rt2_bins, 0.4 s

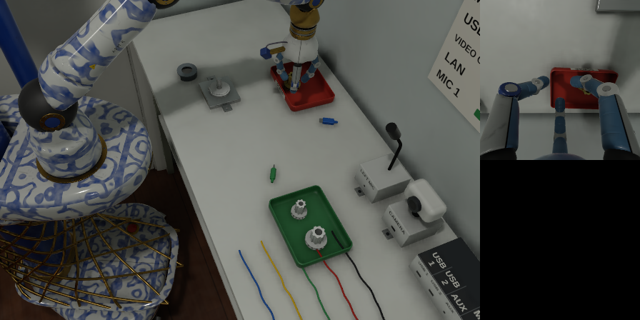R 577 243 99, 0 1 -100, 8 100 1, 40, tips 0 -28 147, 24 14 146, -24 14 147. Base. Camera 471 -611 888, -2 60 -80, 100 6 2

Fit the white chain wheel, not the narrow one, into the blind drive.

0 123 51 128 128 128 128 183 128 128 128 128 128 128 128 128 128 128 128 128
